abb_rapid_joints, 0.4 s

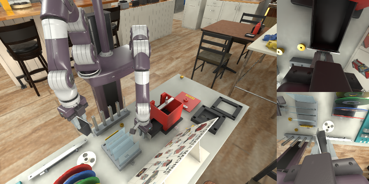R joints 38 -2 43 104 0 35 -54, 304 -380 282, -1 0 -100, 27 -96 -1, 26. L joints -41 71 13 70 0 26 130, 412 -117 37, 1 -1 -100, 100 -1 1, 17. Torso joints 775. Base. Camera 764 -455 772, -57 51 -64, 68 73 -2
T_ROB_R: MoveAbsJ [37.9,-2.0,43.2,103.9,-0.2,35.2,-53.6], vmax, fine, tool0;
T_ROB_R: g_MoveTo 25.6;
T_ROB_L: MoveAbsJ [-40.9,70.5,13.5,69.8,0.3,25.6,130.2], vmax, fine, tool0;
T_ROB_L: g_MoveTo 17.0;
Set_torso [775.5];
Set_base [0.0,0.0,0.0];

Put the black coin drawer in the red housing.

T_ROB_R: MoveAbsJ [38.0,-2.1,43.2,103.9,-0.2,35.3,-53.7], vmax, fine, tool0;
T_ROB_R: g_MoveTo 0.0;
T_ROB_L: MoveAbsJ [-35.8,65.5,17.6,77.0,-0.1,19.7,125.6], vmax, fine, tool0;
T_ROB_L: g_MoveTo 0.1;
Set_base [0.1,-0.1,0.0];
